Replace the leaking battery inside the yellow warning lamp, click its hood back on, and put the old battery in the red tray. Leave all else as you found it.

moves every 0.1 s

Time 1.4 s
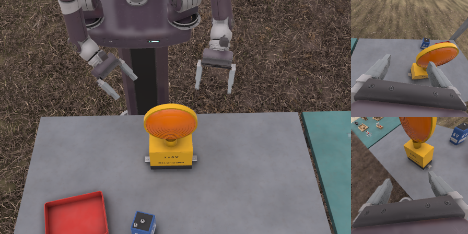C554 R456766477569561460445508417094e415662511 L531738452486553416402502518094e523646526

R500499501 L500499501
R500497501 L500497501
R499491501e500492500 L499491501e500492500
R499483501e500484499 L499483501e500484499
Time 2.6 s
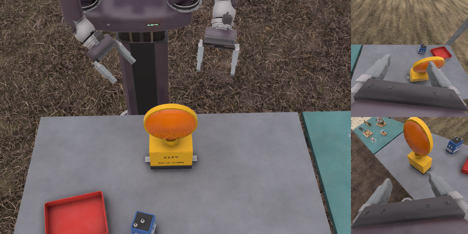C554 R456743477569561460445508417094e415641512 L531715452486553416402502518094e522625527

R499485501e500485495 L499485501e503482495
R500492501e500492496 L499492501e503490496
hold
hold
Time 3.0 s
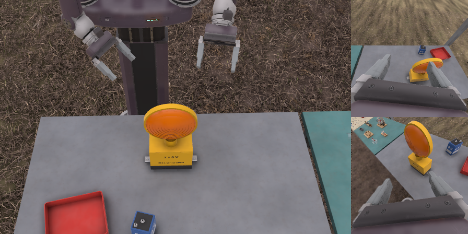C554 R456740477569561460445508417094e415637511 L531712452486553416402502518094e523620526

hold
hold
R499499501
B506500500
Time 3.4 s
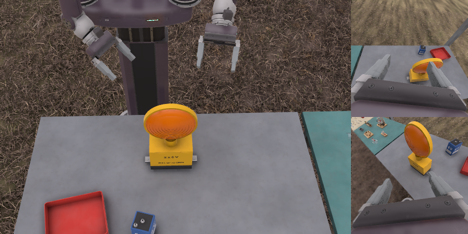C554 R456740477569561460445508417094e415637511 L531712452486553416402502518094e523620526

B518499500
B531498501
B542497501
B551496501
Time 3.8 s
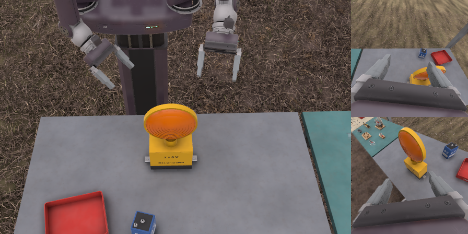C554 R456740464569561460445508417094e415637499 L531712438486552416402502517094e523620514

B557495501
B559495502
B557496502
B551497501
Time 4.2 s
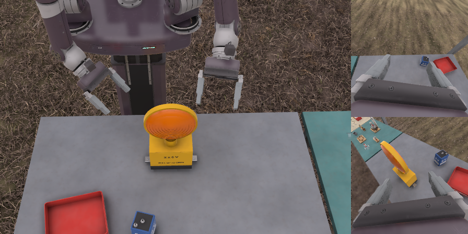C554 R455741438569561461445508417094e414637475 L530712413487553416401502517094e522620491

B542497501
B531498501
B518499500
hold
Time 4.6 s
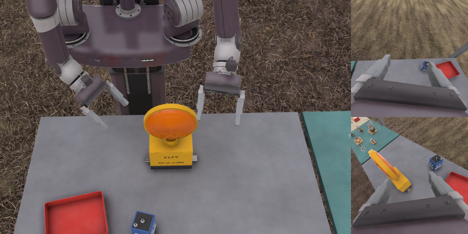C554 R455741426569561461445508417094e414637461 L530712401487553416401502517094e521620477

hold
hold
hold
hold
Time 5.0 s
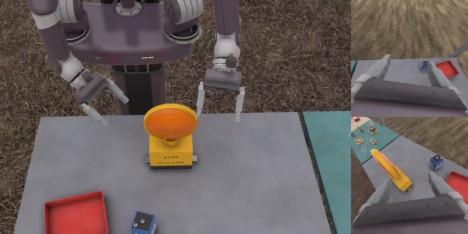C554 R455740428569561460445508417094e414637461 L530712403487553416401502517094e521620477

hold
hold
hold
hold
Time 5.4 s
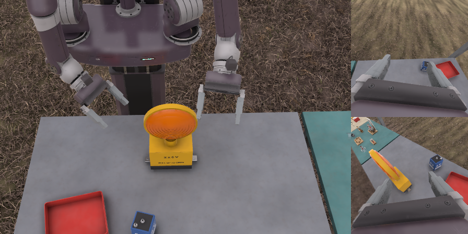C554 R455740427569561461445508417094e414637461 L530712402487553416401502517094e521620477

R499504503500498502500 L497500505501503499500
R498509502500495504500 L495503506502506498500
R497516503501493506500 L492505508503510497500
R496521503501491507500 L490507510504513496500
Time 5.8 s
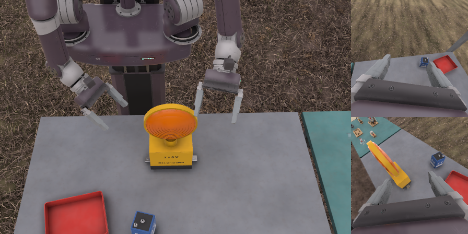C554 R454745428568565466452505413094e414639459 L528714405480556420404505527094e522620477

R496526505501488509500 L488508513504515495500
R495528505501486510500 L487509515505517494500
R494529506502486511500 L486509517505517494500
R494529506502487511500 L486509516505517494500
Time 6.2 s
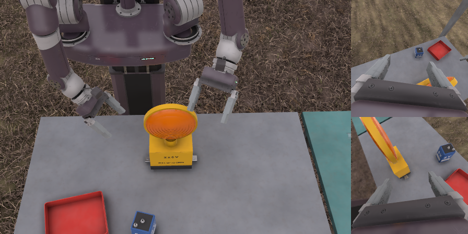C554 R452758430563575481469501405094e415645452 L522718411467564430414510550094e523620476

R494530506501486512500 L486510516506518494500
R494530506501486512500 L487509516506518494500
R494529505501487511500 L487509517505518494500
R494528505501487511500 L487509517505517494500
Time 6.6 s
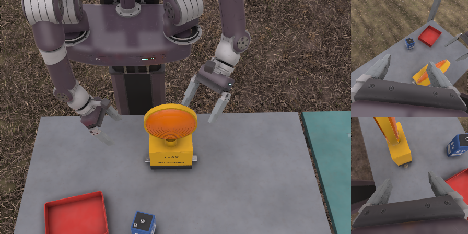C554 R450771432553585494489499401094e418652445 L517722417457572446431512571094e524619475

R494524505501488510500 L488509517506517494500
R495520504501490508500 L487509517506518494500
R496514503500493506500 L488509517506518495500
R497510503500495504500 L488509517505517495500
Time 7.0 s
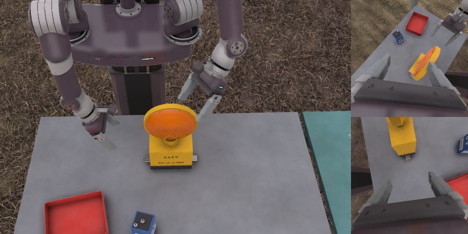C554 R448779433544590501503499400094e421657441 L511726424451580465452509587094e523619473

L488508517505517494500
L488508518505517494500
R499499501 L488508518506518494500
L489509517506517494500
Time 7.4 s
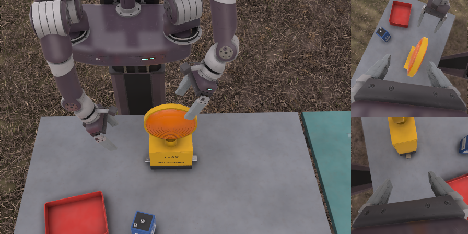C554 R448779433543590502505500400094e422658441 L507730431452586484477505597094e521620470

L490508514505515495500
L492506513504513496500
L494504511503510497500
L496502508502507498500
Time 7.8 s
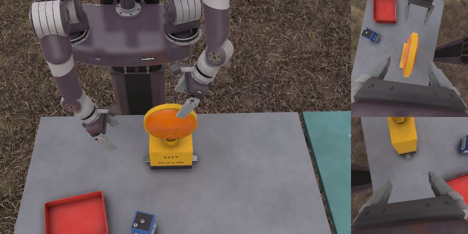C554 R448779433543590502504500400094e422658441 L504733435455589497494500600094e519620467

hold
L499500502
hold
hold
hold
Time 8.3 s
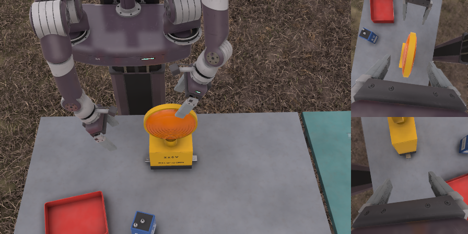C554 R448779433543590502504500400094e422658441 L503733435455589498496500600094e519620466

hold
L499498502
R499499502 L499498503
L499498502
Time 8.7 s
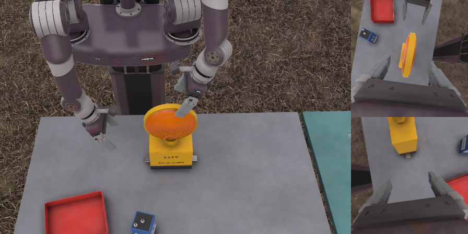C554 R448779433543590502504500400094e422658441 L503733436455589498495500600094e518620467

hold
R500499501
hold
L497505501500500500495
L492515501
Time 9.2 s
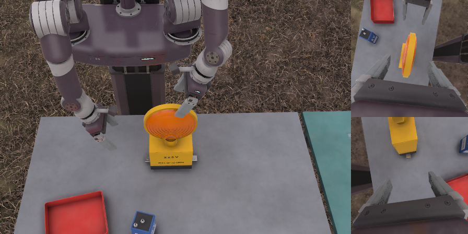C554 R448779433543590502504500400094e422658441 L503734436455589498496500600090e518621466

L487526501500500500493
L483533501
L484532502499500500496
L488526502
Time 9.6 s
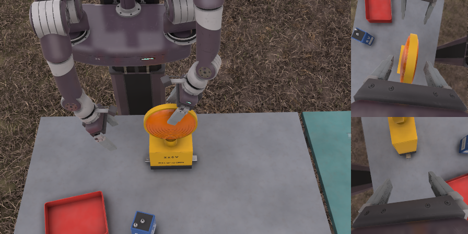C554 R448779433543590502504500400094e422658441 L497746435455589498496500600079e518629456

L492516502499500499460
L496507502500500499460
L498502502500500500460
L498502502500500500490
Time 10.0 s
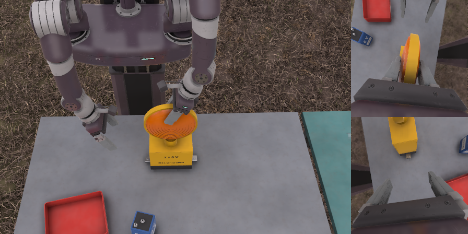C554 R448779433543590502504500400094e422658441 L495750435456590498496500600044e517632453

L498502502500500500490
L498502502500500500490
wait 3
L499498502
L499494502
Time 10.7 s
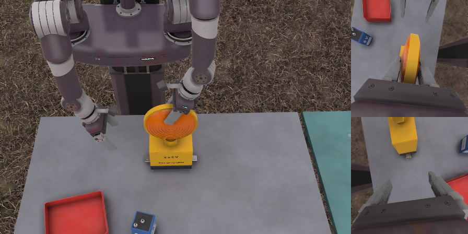C554 R448779433543590502504500400094e422658441 L495750435456590498496500600043e517632453

L499490502
L499484502
L499473502
L499469502
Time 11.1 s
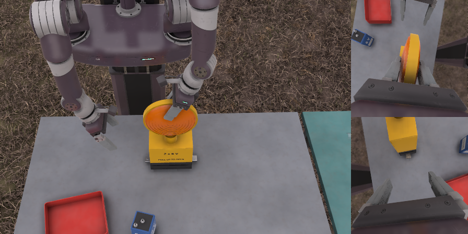C554 R448779433543590502504500400094e422658441 L495743436456590498496500600043e516627457

L500459500
R501500500 L502452500499499501500
R507500501 L511455500499495501500
R515500502 L521464501499491501500
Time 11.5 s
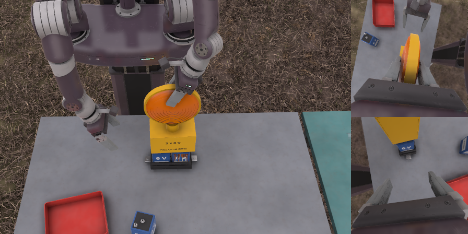C554 R450780433543590502504500400094e423658441 L498726436456590496491500600043e514617472

R526501502 L534479502500486500500
R534501501 L544492503500483500500
R542502501 L548498504500481500500
R547502501 L548499506500481499500
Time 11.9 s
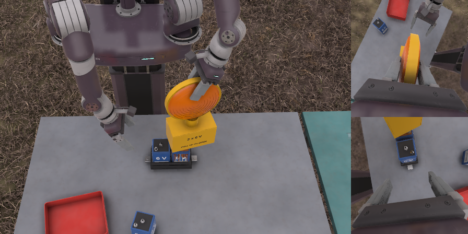C554 R465781434542591502504500400094e433660443 L515723437457589485467500594043e518615479

R549502502 L546499510500481499500
R546502502 L544499514500481499500
R541501502 L543499518500480499500
R534501502500500499500 L541498520500481499500
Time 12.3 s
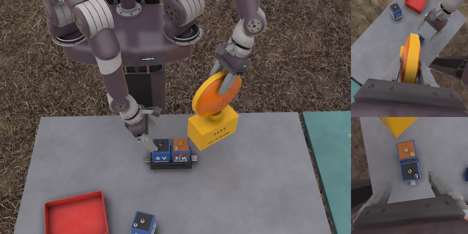C554 R484782435542591502504500400094e447662447 L534723443463589474442500582043e524615484

R524501502 L536498520500483500500
R516500501 L531499518500485500500
R507499500 L523499514500489499500
L515499509500493499500
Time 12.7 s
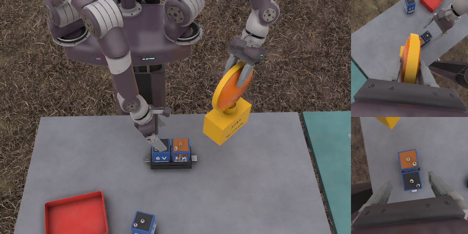C554 R490782435542591502504500400094e452663449 L546723450469589467428500569043e528615488

L507498505
hold
R499499501
hold
R501500501
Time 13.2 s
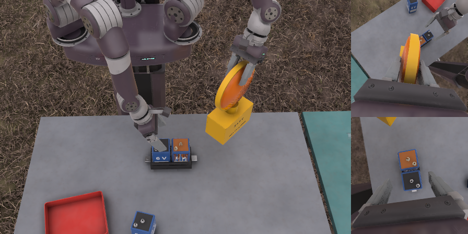C554 R490782435543590502504500400094e452663449 L547723450470589467427500568043e529615488

R506507501
R512515501
R520524501
R526530500
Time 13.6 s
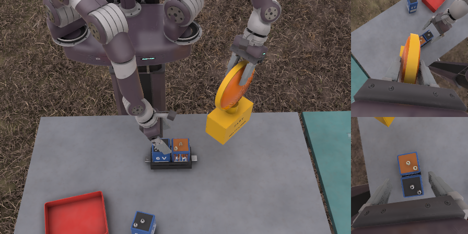C554 R495788435542591502505500400094e457670449 L547723451470589467427500568043e529615488

R527531501
R524528501
R519522501
R513515501500501499460
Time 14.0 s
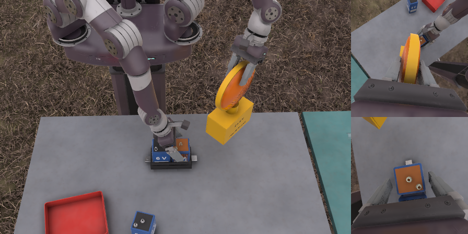C554 R506801436542591502505500400094e464683449 L547723450470589467427500568043e528615488

R507508500500501499460
R502503500499500500460
R500500500
hold
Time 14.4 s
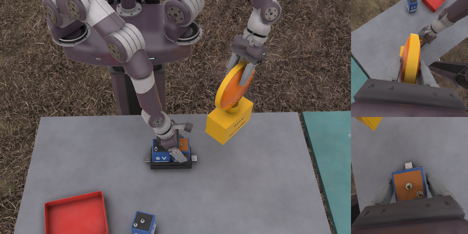C554 R508803435542591501504500400070e465685450 L547723450470589467427500568043e528615488

R499499502500500500460
R499499502500500500490
R499499501500500500490
R499499501500500500490
hold
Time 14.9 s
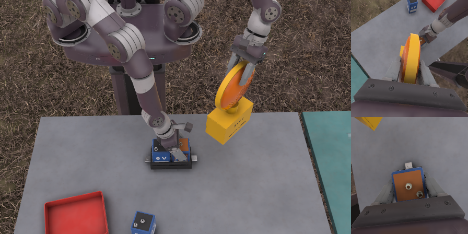C554 R508803436542591502504500400070e465685450 L547723450470589467427500568043e528615488

hold
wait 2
R499490501
R499480501
R500469501
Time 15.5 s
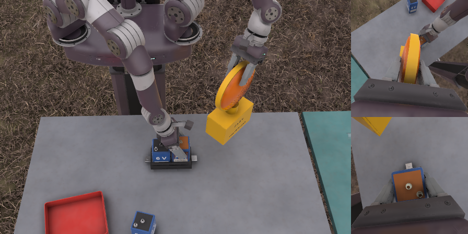C554 R508799436542591502504500400070e465682450 L547723450470589467427500568043e528615488

R499462502
R499453501
R497449500
R489451494
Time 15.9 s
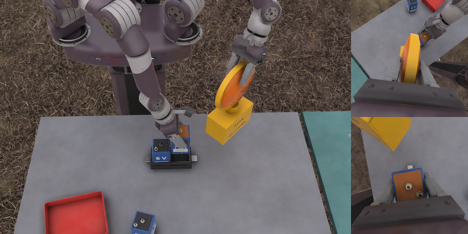C554 R507780435542591502504500400070e463665452 L547723450470589467427500568043e528615488

R479457486500501499500
R466470477500503499500 L498498501
R457482471500504500500
R452489469500504500500
